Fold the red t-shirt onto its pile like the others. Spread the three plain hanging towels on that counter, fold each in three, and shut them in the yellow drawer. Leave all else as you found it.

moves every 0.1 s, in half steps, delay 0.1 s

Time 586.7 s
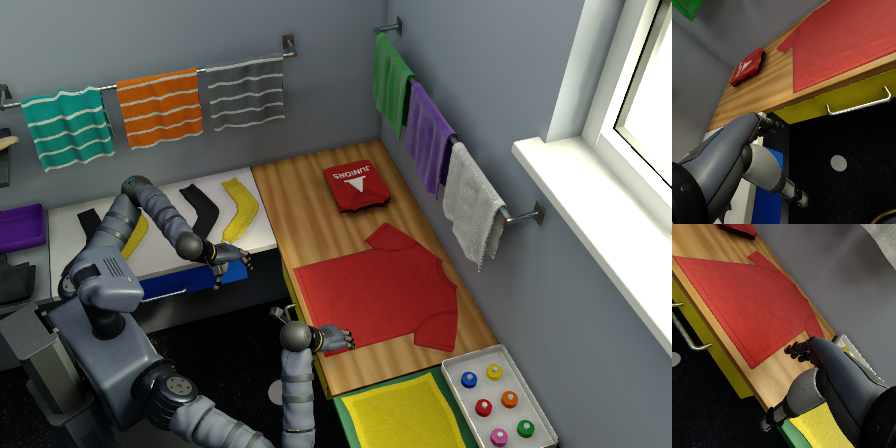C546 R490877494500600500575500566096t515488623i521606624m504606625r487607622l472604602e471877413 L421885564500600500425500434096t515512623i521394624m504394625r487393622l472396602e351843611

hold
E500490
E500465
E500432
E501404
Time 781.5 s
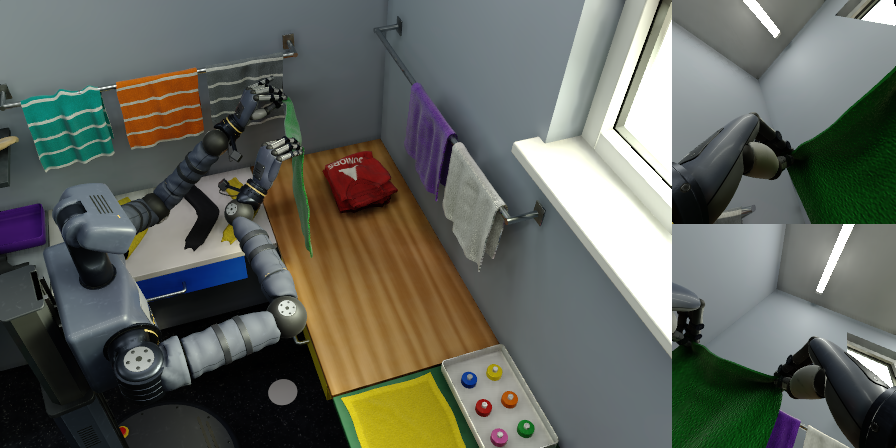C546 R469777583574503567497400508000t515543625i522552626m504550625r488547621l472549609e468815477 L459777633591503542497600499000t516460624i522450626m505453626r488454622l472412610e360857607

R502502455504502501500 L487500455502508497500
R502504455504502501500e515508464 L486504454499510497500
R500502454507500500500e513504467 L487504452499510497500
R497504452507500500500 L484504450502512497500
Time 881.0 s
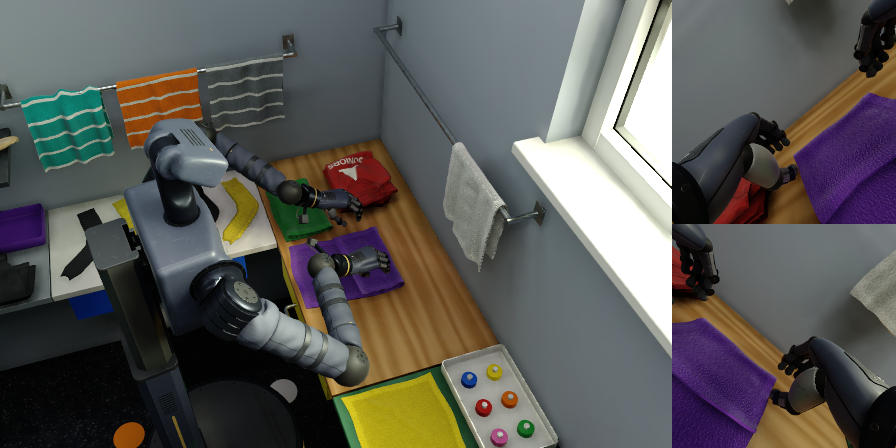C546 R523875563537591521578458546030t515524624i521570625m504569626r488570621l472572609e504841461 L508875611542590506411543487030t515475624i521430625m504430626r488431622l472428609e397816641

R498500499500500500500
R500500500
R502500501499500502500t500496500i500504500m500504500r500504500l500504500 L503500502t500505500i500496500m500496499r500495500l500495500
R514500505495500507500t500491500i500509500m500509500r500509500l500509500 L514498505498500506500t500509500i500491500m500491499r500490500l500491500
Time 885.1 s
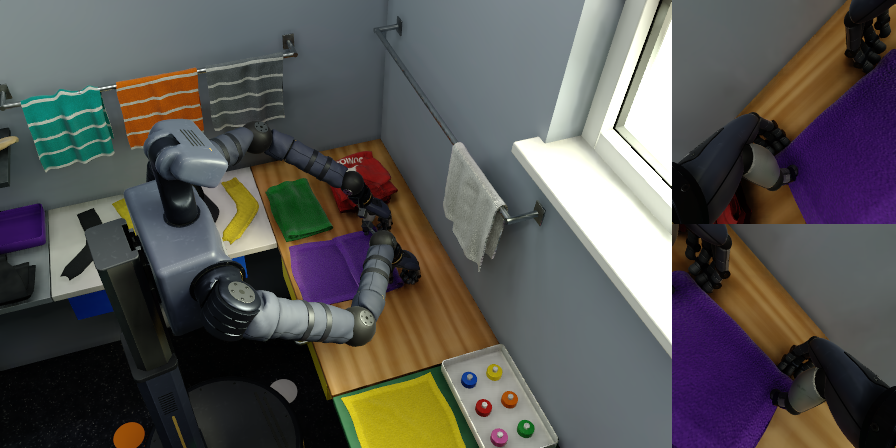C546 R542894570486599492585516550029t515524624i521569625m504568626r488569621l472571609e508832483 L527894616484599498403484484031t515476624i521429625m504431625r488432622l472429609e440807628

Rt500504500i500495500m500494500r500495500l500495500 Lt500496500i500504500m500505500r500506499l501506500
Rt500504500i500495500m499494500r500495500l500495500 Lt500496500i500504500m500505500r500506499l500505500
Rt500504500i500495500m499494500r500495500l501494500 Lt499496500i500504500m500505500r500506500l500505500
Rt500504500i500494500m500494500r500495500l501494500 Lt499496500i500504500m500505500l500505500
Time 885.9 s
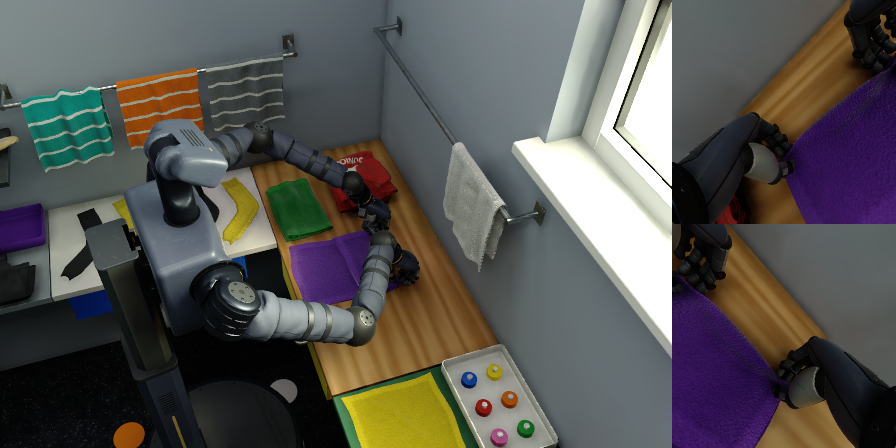C546 R542894570486599492585516550008t516532625i521556626m503555626r488556622l472557609e508832483 L527894616484599498403484484009t515466625i521439625m504443626r488446622l472443609e440807628

Rt499507500i500493499m501493499r500495500l500494500 Lt500495500i500504500m500506500r500505500l500506500
Rt500511497i499493498m501494498r500494500l500495500 Lt500494499i500505500m500506499
Rt502528489i498484494m501489494 Lt500492499i500505500m500506499
Rt504542479i497476489m501484491 Lt500496499i500506500
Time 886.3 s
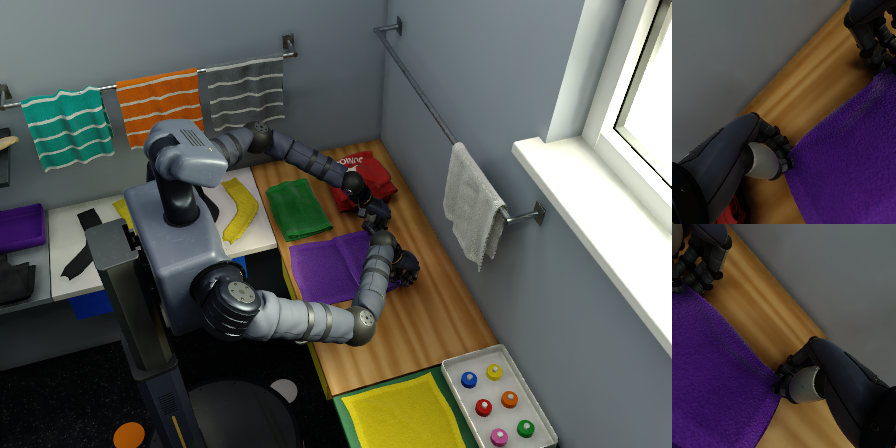C546 R542894570486599492585516550004t516534626i522553626m504552628r487550622l472550610e508832483 L527893616484599498403484484004t515464625i521443626m504448627r488452622l472450610e440807628

Rt505545475i497474487m501483490 Li500507499m500503498
Li500509498
Lt501486496m500505497
Lt503470489i498514494m501510496
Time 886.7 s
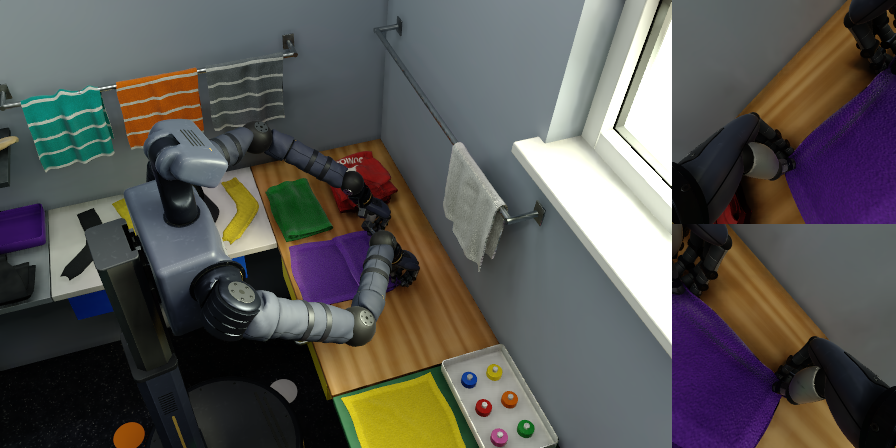C546 R542894570486599492585516550001t516535626i521551626m504552628r487548622l472549610e508832483 L527893616484599498403484484003t515466626i521447626m504449626r488453622l472451609e440807628

Lt505457479i497520490m502514493
Rt505545476 Lt506454475i498523488m502515492
hold
Lt506455475
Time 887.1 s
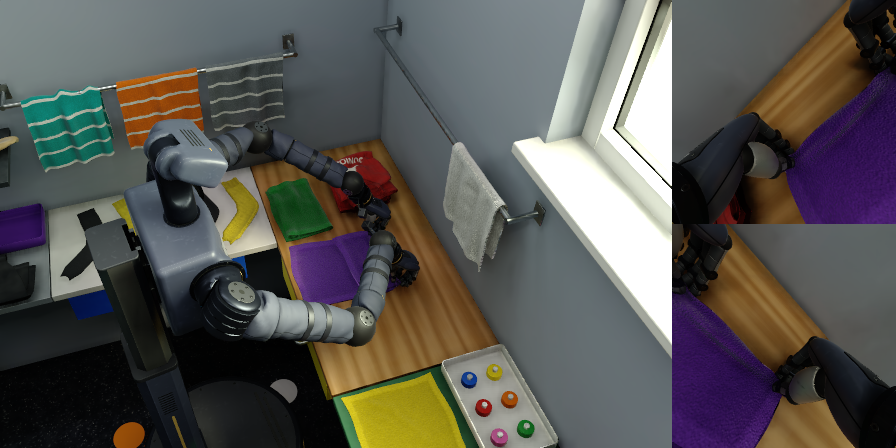C546 R542894570486599492585516550001t516536625i521552626m504552628r487548622l472549610e508832483 L527893616484599498403484484000t515463626i522448626m502449627r488453622l472451609e440807628

L500502500
hold
hold
R500502500 L499502502
hold
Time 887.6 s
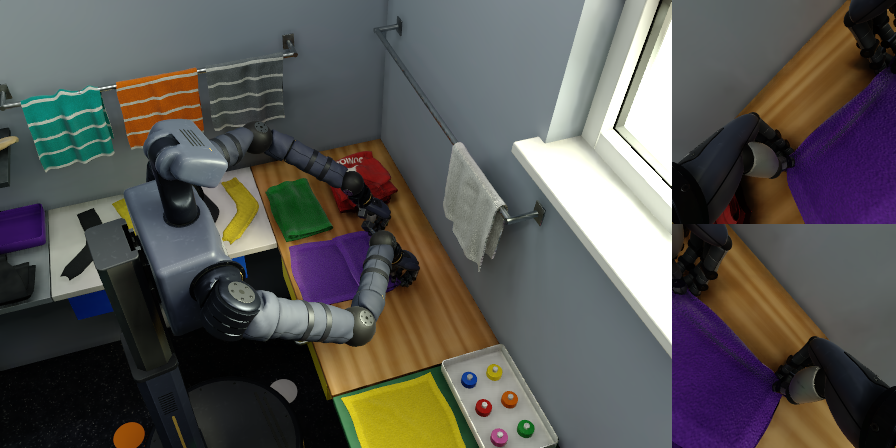C546 R542894570486599492585516550001t516536625i521552626m504552628r487548622l472549609e508832483 L527894616484599498403484484000t515463626i521447626m504449627r488453622l472451609e440807628

hold
L498502499
R498502499
hold
L500504500
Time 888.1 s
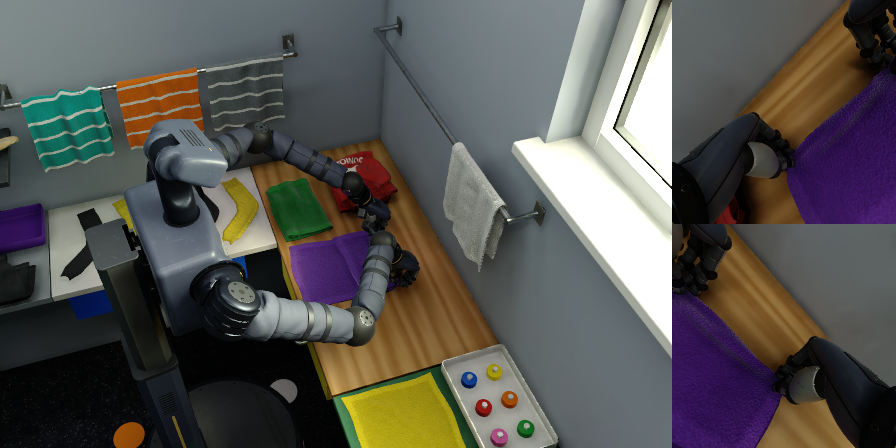C546 R542894570486599492585516550001t516536625i521552626m504552628r487548622l472549610e508832483 L526894616484599498403484484000t515463626i521447626m504449627r488453622l472451609e439807628

hold
R501502498
L497504501
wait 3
R500496500501502498500 L497498501499500497500
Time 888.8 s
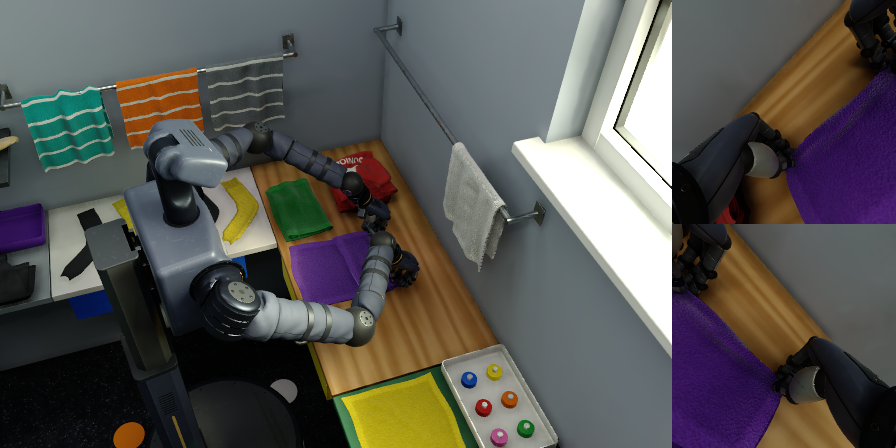C546 R542894569486599492585516550001t516536625i521552626m504552628r487548622l472549609e508832483 L526894616485599498403484484000t515463626i521447626m504449627r488453622l472451609e439807628

R498490499502502497500 L497492501501500496500
R495482497502500494500 L496486499502502494500
R493478495503500492500 L494480498501502491500
R491476496506500492500 L489474498501500491500
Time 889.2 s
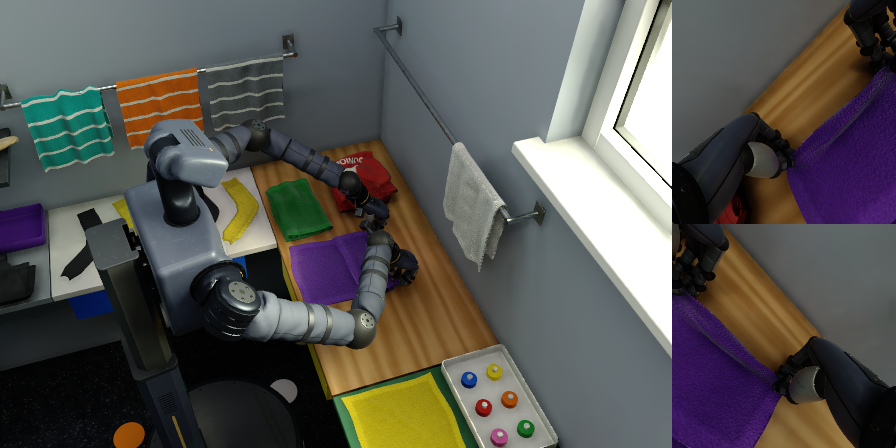C546 R541891569490599494586512550001t516536625i521552626m504552628r487548622l472549609e509832481 L526892616488599498402488484000t515463626i521447626m504449627r488453622l472451609e437806630

R486472495506500492500 L486470495502500489500
R483468493505500489500 L483468496502500487500
R478466493506500487500 L479466495502500487500
R472462491508500488500 L471462492503500485500
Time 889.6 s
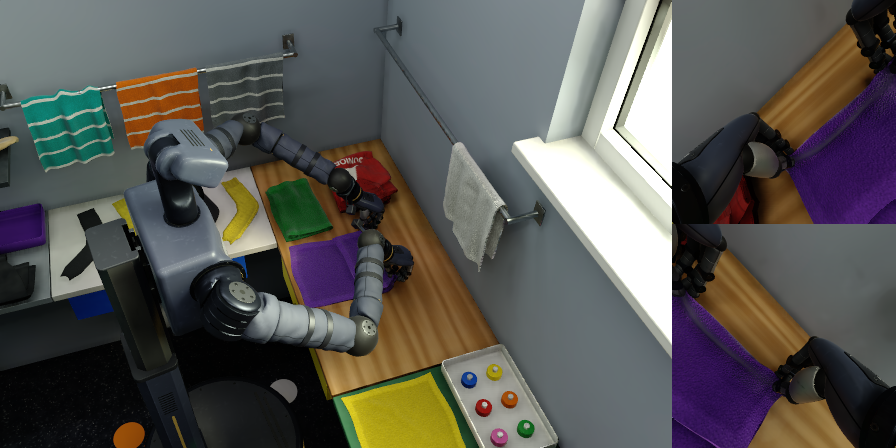C546 R539885568498600498587503550001t516536625i522552626m504552628r487548622l472549609e510833476 L523886615497600500401497484000t515462626i521447626m504449627r488453622l472451609e431804634

R466460489509500487500e505498472 L466460489501500484500e449488526
R460464487508500484500e504500473 L459464486501500484500
R454468486508500484500 L456468487502500482500
R451474483508500484500 L451472486504502481500i498525488
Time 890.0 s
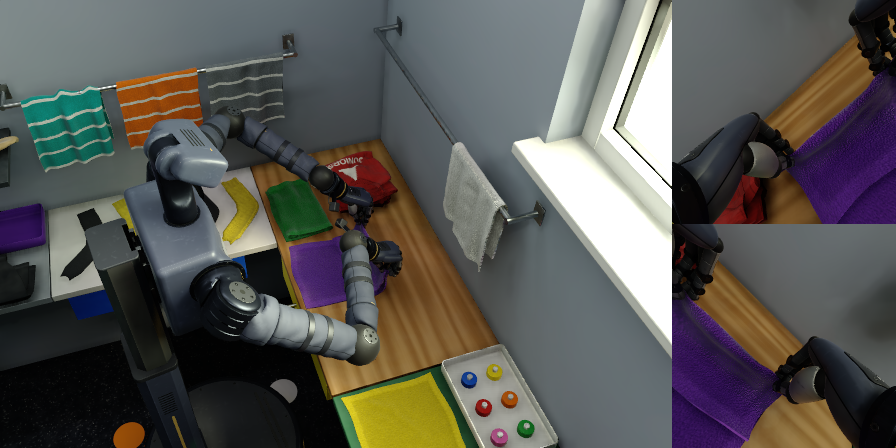C546 R531877566509599505586490550001t516536625i522552626m504553628r487548622l472549609e510833470 L515877613510599502402510484000t515462625i521447626m504449627r488453622l472451609e420802640

R450476485508500484500 L449476487504502481500
R448480484507500486500 L450482485502502482500
R448484484509500487500 L450484485501502484500
R452488485508500488500e492510490 L454486486502500487500
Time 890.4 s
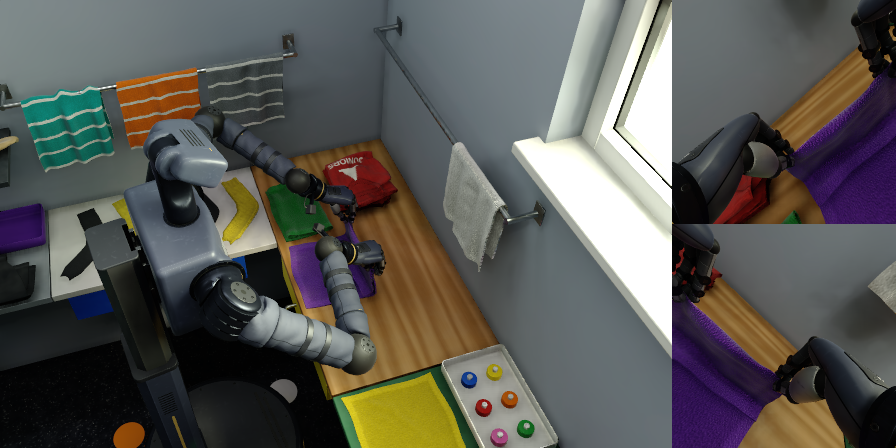C546 R520871563521597512584476548001t516537625i522553626m504553628r487548622l472549609e508836466 L505872610524597504404525486000t515462625i521446626m504449627r488453622l472451609e405805643

R460492487504500491500 L462490488502500489500
R478494493502500494500 L478496493
hold
hold
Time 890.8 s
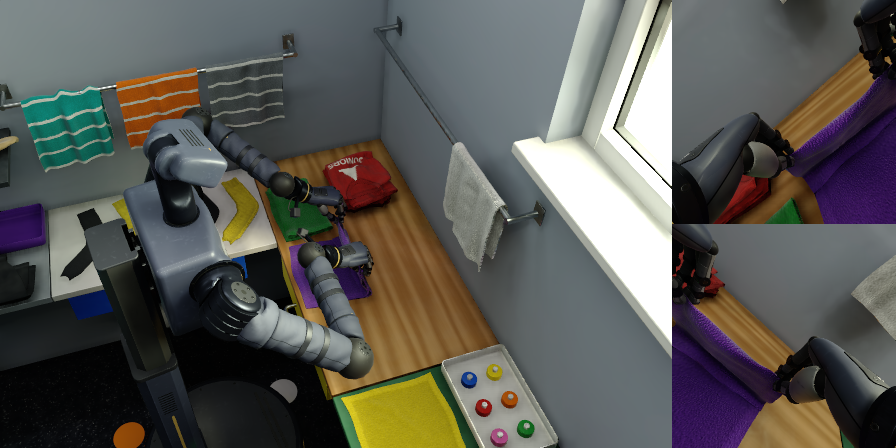C546 R513869561527595516582469547001t516537625i522553626m504553628r487548622l472549609e507838465 L498870608531595505406531486000t515462625i521446627m504449627r488453622l472451609e396806644

hold
hold
hold
hold
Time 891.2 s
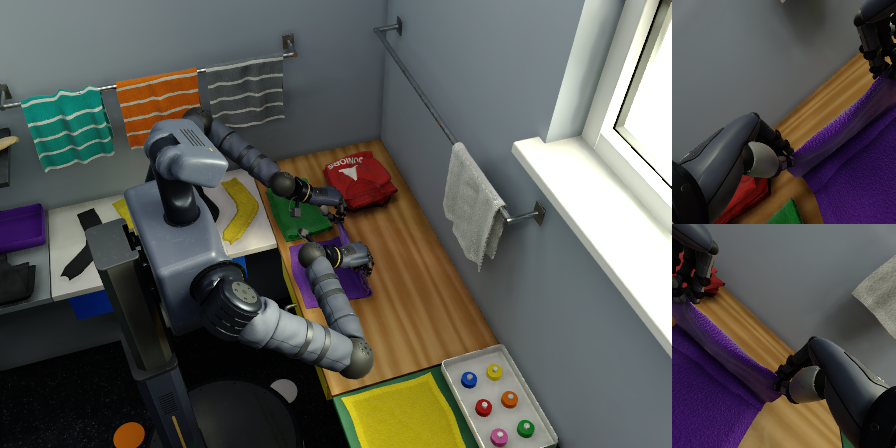C546 R514870561527595515582469548001t516537625i522553626m504553628r487548622l472549609e507838465 L498870608530595505406531486000t515462625i521446627m504449627r488453622l472451609e396806644

R488502497502500497500 L487500498501502496500
R473502494503498495500 L473502494500502493500
R461502490506498492500 L463502490501500491500
R457502488507500490500 L461502490501500488500e462502498
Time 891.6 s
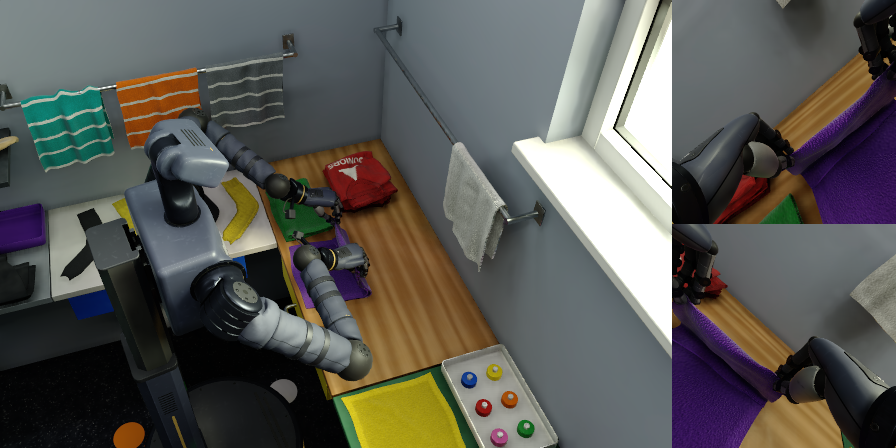C546 R510870560529594517581466548001t516537625i522553626m504553628r487548622l472549609e506840464 L495870607534594505407534487000t515462625i521446627m504448627r488453622l472451609e392807644

R453508487505500489500 L456506490502502487500e458500498
R453510487505500489500 L455508488502502487500
R450514488506498487500 L453512487502502487500
R449518487509498487500e478520500 L452516489502502487500
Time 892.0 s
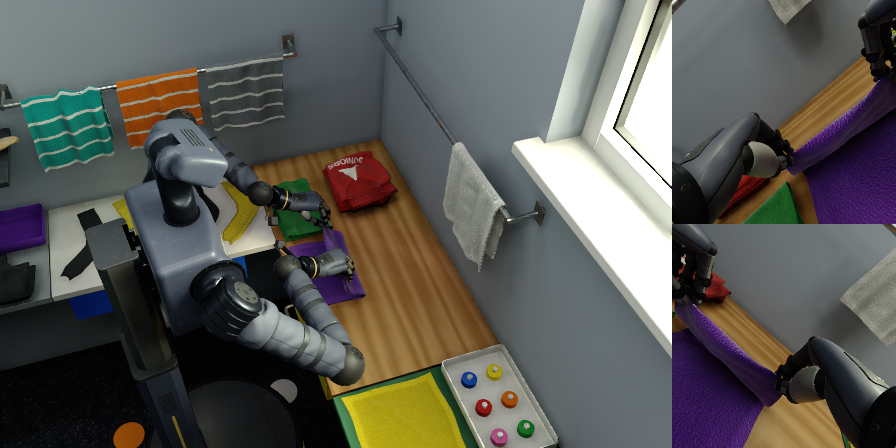C546 R500872557537590522578457546001t516537625i522553626m504553628r487548622l472549609e502844464 L485872605543590506411543488000t515462625i521446627m504448628r488453622l472451609e383807643

R448526484508498488500e478520500 L452526489500502486500
R450532485508498488500e472524498 L455534488501502484500
R456536487506500487500e472526498 L459536489503502485500
R462536488506498487500e474522499 L462536491503502485500
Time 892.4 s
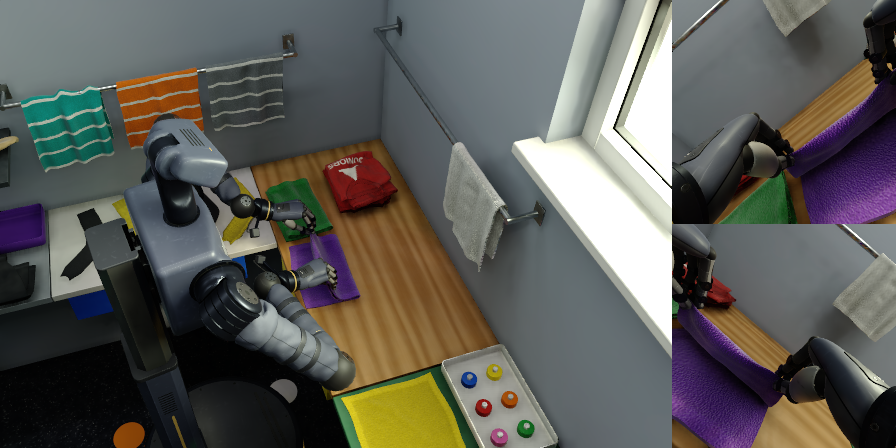C546 R489878554545585528572447544001t516538625i522553627m504554628r487548622l472549609e496849463 L475878602553585506416553490000t515462625i521446627m504448628r488453622l472451609e375810641

R465534491508498488500e475520498 L467534492502502487500
R470532491507498490500e477516499 L472532491501502488500
R474530492506498492500e481514499 L478528493501502488500
R480526494506498492500 L482526495501502491500
